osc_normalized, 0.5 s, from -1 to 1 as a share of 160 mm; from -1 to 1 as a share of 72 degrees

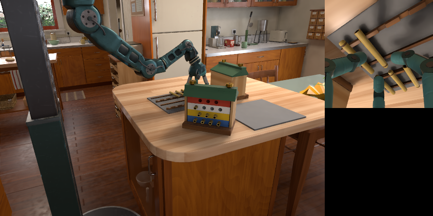R 645 104 992, 12 19 -98, -53 84 10, 43, tips 0 -30 152, 26 15 152, -26 15 152. Base. Camera -23 -971 1377, 36 86 -37, 92 -40 -3

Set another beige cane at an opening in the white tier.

[0.102, 0.048, -0.153, 0.001, 0.018, 0.028, 0.41, 0.000, 0.000, 0.000, 0.000, 0.000, 0.000, 0.000, 0.000, 0.000, 0.000, 0.000, 0.000]
